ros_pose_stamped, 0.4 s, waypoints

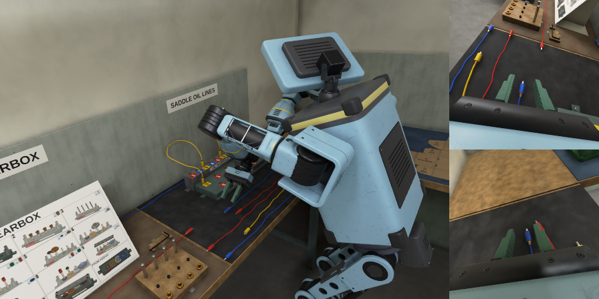R 415 -291 58, 1 -78 -62, -100 2 -4, 39. L 402 215 64, -3 78 -62, 100 5 2, 39. Base. Camera -248 944 760, 60 -67 -44, -77 -63 -8
right_pose: {position: {x: 0.4153, y: -0.2907, z: 0.0583}, orientation: {x: 0.625, y: -0.649, z: 0.316, w: 0.298}}
right_gripper: {position: 0.0395}
left_pose: {position: {x: 0.4025, y: 0.2146, z: 0.0640}, orientation: {x: -0.618, y: -0.655, z: -0.305, w: 0.310}}
left_gripper: {position: 0.0395}
base: {forward: 0.0000, left: 0.0000, turn_left: 0.000}

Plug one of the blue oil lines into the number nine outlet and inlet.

right_pose: {position: {x: 0.4160, y: -0.2911, z: 0.0469}, orientation: {x: 0.633, y: -0.624, z: 0.328, w: 0.321}}
left_pose: {position: {x: 0.4022, y: 0.2165, z: 0.0457}, orientation: {x: -0.623, y: -0.632, z: -0.320, w: 0.333}}
base: {forward: 0.0000, left: 0.0001, turn_left: 0.000}
